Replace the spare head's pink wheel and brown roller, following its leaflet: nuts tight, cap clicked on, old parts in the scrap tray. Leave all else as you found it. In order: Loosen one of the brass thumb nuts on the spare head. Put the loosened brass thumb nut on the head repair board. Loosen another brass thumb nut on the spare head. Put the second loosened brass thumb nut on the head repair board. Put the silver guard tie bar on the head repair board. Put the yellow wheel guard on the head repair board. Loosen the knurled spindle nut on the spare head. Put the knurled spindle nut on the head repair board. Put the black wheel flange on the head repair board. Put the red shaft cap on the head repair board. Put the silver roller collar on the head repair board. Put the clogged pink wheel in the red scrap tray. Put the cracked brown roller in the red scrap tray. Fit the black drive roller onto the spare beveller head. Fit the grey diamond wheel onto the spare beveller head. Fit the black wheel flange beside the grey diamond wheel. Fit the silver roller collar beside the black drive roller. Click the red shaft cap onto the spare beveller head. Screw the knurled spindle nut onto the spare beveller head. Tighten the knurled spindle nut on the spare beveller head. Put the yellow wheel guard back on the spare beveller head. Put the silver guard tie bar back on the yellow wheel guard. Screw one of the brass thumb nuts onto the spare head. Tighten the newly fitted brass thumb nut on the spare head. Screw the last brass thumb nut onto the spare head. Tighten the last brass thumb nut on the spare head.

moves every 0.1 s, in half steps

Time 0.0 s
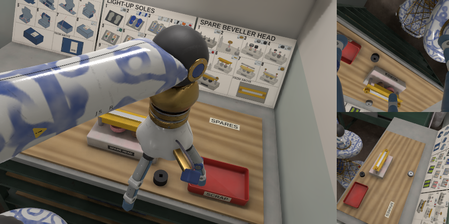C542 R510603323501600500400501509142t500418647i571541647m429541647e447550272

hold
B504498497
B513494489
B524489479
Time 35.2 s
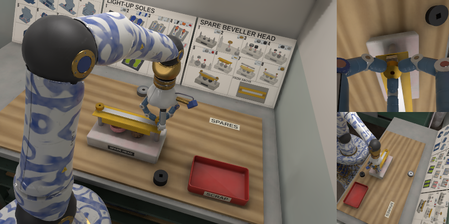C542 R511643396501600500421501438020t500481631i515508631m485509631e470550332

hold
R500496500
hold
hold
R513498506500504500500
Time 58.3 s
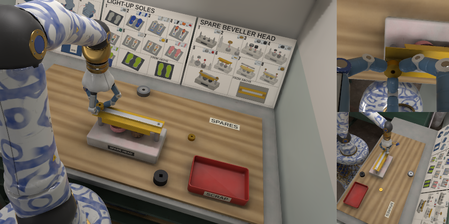C542 R463645407500600500585500447021t500482632i516510632m484509631e452550333

R500498500500382500500t500505497i492494494m508496495
R500498500500380500500t500506496i491494493m509495494
R500498500502380501500
R500496500502378501500i492494494
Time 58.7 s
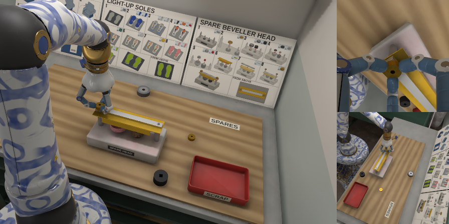C542 R463645407500600500595500531020t500482632i516509632m484509631e453550333

R500496500500378500500
R500496500500380500500
R500496500500380500500
R500496500502380501500
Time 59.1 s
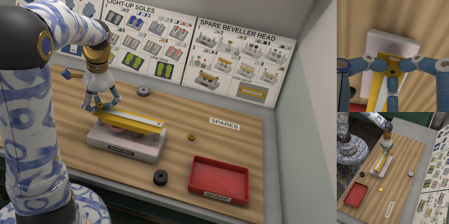C542 R463645407500600500537500593020t500482632i516509632m484509631e454550333

R500498500502380501500
R500498500500378500500
R500496500500378500500
R500496500500380500500
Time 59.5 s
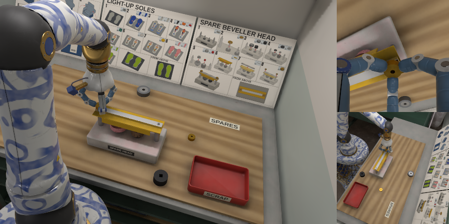C542 R463645407500600500451500587020t500482632i516509632m484509631e455549333

R500496500500380500500
R500496500500380500500
R501496498502380501500
R501496498502380501500
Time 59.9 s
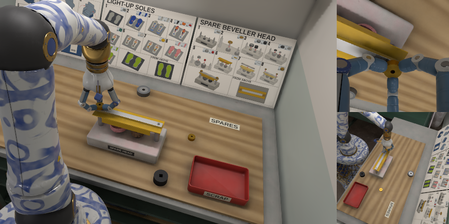C542 R463645407500600500404500529020t500482632i516509632m485509631e456549333

R501496498501378498500
R500496500501378498500
R500496500500380500500
R500498500500382500500
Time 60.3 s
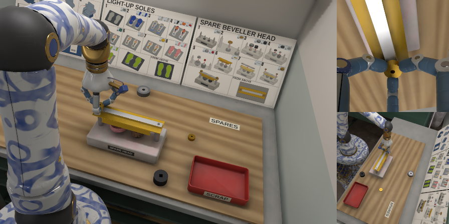C542 R463645407500600500423500436020t500482631i516509632m485509631e457549333

R500496500500390500500t500504498i494495496m507497496
R500496500500414500500t500501500i498498499m502499499
R500498500500446500500t500499500i500501500m499500500
R500498500500490500500t500499500i501501500m499500500
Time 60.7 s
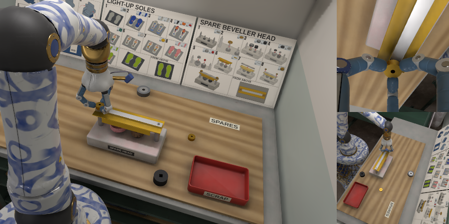C542 R463644407500600500466500406023t500481632i517510632m483509632e457549332

R500498500500528500500t500498499i501501499m498501499
R500500500500568500500t500498499i502501499m498501499
R501500498500598500500t500495500i504502500m496502500
R500500500500614500500m496503501e490502502
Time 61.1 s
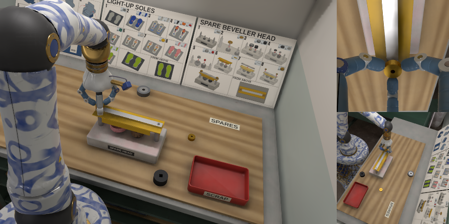C542 R463644407500600500422500437029t500477632i519512632m480511631e457549332

R500500500500620500500m497502501
R500500500500620500500t500498501
R501500498499620502500
R500500500499620502500i501500500
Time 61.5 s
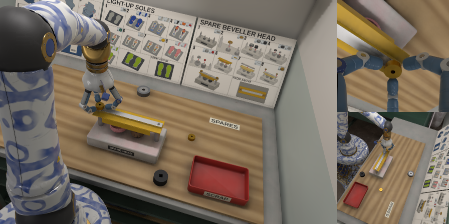C542 R463644407500600500402500520034t500475633i521513632m478512632e456549332

R500500500500622500500
R500500500500622500500
R500498500500620500500
R500500500499620502500
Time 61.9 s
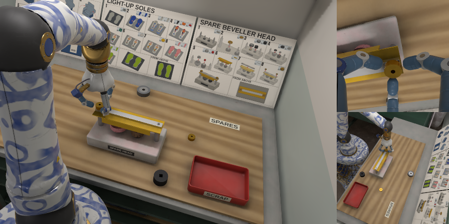C542 R463644407500600500444500583034t500474633i522513632m478512632e455549332

R500500500499620502500
R500500500500622500500
R500498500500620500500
R500500500500620500500
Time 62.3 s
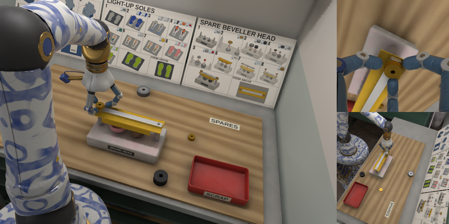C542 R463644407500600500528500596034t500474633i522513632m478512632e455550333

R502500501500622500500
R500500500500620500500
R498498499500620500500e489500501
R501500498500620500500
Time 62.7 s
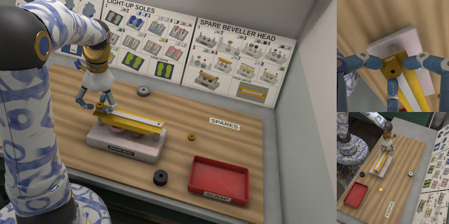C542 R463644407500600500596500529034t500474633i522513632m478512632e454550333

R500500500500620500500
R500500500500620500500
R500500500500620500500
R500500500500618500500
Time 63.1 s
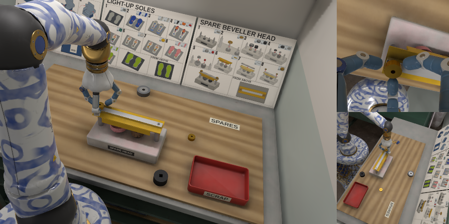C542 R463645407500600500583500445034t500474633i522513632m478512632e453550333

R500500500500610500500t500503500i498499501m502499501
R500500500500584500500t500506500i496498501m504498501
R500500500500556500500i496498500m504498500
R500500500500528500500t500504500i495497500m505498500
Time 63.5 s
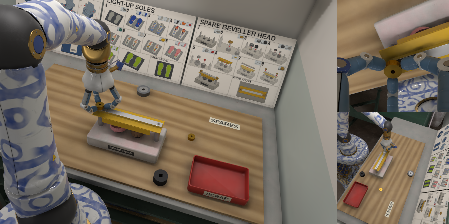C542 R463645407500600500542500409026t500480633i519511633m482511633e452550333

Rt500501499i496498498m504498498
Rt500508495i486492491m513492491
Rt500513491i482489485m518489485
R500498500500498500500t500511493i484491488m515491488
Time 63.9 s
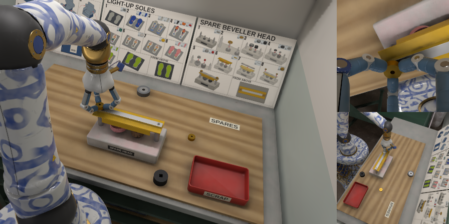C542 R463645407500600500541500409020t500482631i516509632m485509631e452550333

R500498500500482500500t500509494i486492490m514492490
R500498500500462500500t500507496i488493492m512493492
R500498500500430500500t500506496i490494493m510494493
R500498500500402500500t500504497i492495494m509495494
